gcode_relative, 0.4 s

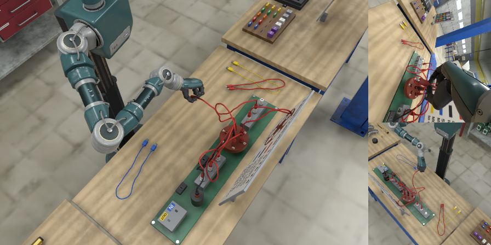R 446 39 1080, 46 -11 -88, 34 94 6, 0, tips 16 36 107, 19 54 108, 6 45 62, -10 43 55, -22 42 51. Base. Camera 836 -660 2181, -30 44 -85, 87 49 -5

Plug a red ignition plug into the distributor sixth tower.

G91 G1 X43.4 Y-6.4 Z2.9 A-4.8 B-15.4 C3.2 S0.0
M100 (index) 0.8 -1.2 -0.8
